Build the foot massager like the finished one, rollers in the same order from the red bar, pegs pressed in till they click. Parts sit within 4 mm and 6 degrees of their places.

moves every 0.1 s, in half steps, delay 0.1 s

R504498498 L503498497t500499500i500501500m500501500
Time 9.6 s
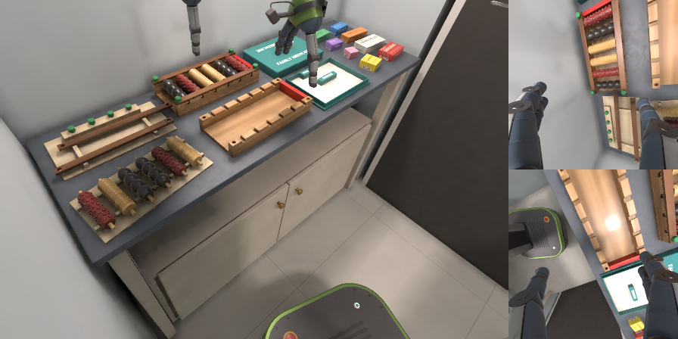C550 R526590410500600500460500591126t500425646i512574647m488574647e579509368 L462575425481588544536548420126t500575645i512426647m488426647e502513335

R510510498505500504500 L505498497500504503500t500491500i500509500m500509500
R521528499511500512500 L509500495503510505500t500488500i500512500m500512500
R538548495519502518500 L516502490504518511500t500489500i500511500m500511500
R556558491525502523500 L521504484504524514500t500489500i500511500m500511500
R576558479530502527500 L527504476505530517500t500489500i500511500m500511500
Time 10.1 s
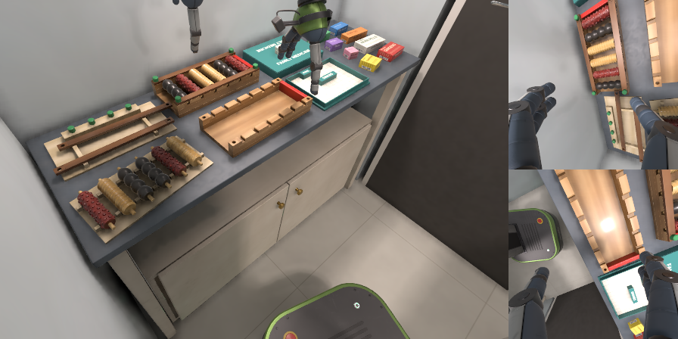C550 R529596410494600506460492591126t500425646i512574647m488574647e584514365 L463576424480587546529550418107t500562646i512439647m488439647e503514333

R593552467533500526500 L531506468503534518500t500489500i500511500m500511500
R611540451534500528500 L537510458501538521500t500489500i500511500m500511500
R624528438534500525500 L541514449498542522500t500489500i500511500m500511500
R634514426532500521500 L544518436494544521500t500489500i500511500m500511500
R640504415530500517500 L545520426490546522500t500489500i500511500m500511500
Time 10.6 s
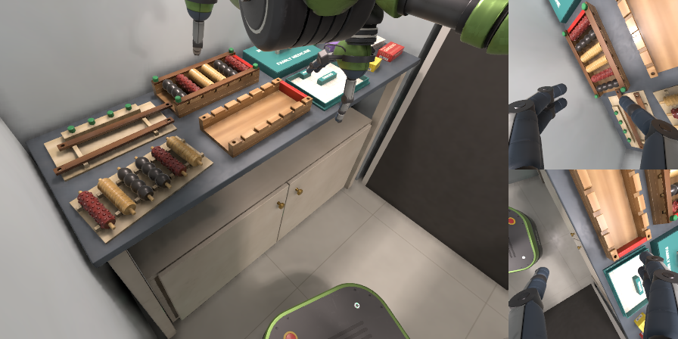C550 R549605402476593528465465587126t500425646i512574647m488574647e610533341 L469578417482584552501553415072t500545646i512456647m488456647e509523323

R644502408525498510500 L547522412485546521500t500489500i500512500m500512500
R643504402519498505500 L548526402481546521500t500488500i500512500m500512500
R637514400514496498500 L547528391478544518500t500488500i500512500m500512500
R631528398508496493500 L546530383473542517500t500494499i500505499m500505499
R624544394499496489500 L542530375469540516500t500483494i500514496m500514496
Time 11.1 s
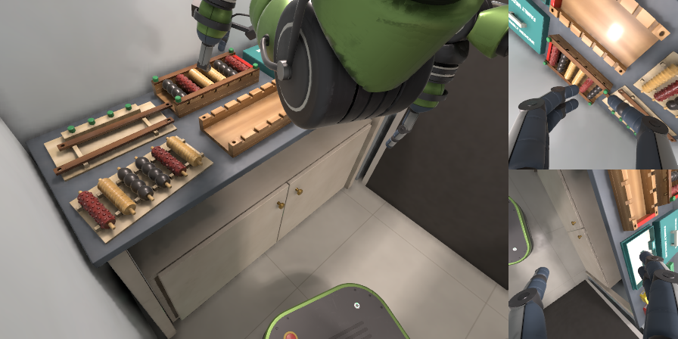C550 R578606384471586541465451580126t500425646i512574647m488574647e637536310 L479583398486587547466541415038t500528646i512473647m488473647e518532307

R618560392494496485500 L542528372467538515500t500495499i500503499m500503499
R612574390487496482500 L537526371466534511500t500486496i500511498m500511498
R606586388482494481500 L533524370464530510500t500504502i500498501m500498501
R599590387478494480500 L530520377465526508500t500506503i500497502m500497502
R591592391477494481500 L525518384467524506500t500508503i500495502m500495502
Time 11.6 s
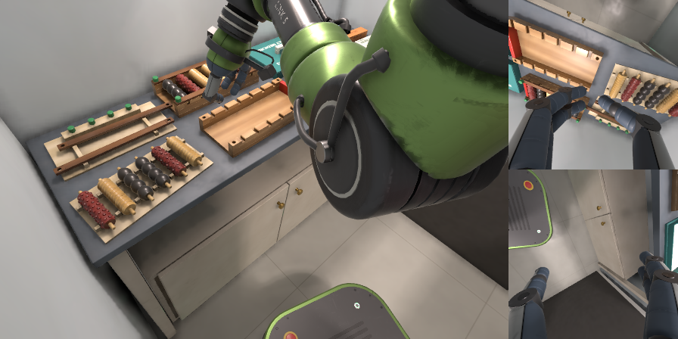C550 R601620362479592534458460581126t500425646i512574647m488574647e648530291 L487589372488595529443517420020t500518643i512481645m488481645e524537288

R580584398477496481500 L522514397471520505500
R567574407477496484500 L519510410473516504500
R549554429482498488500 L513506433480510502500
R528530459
hold
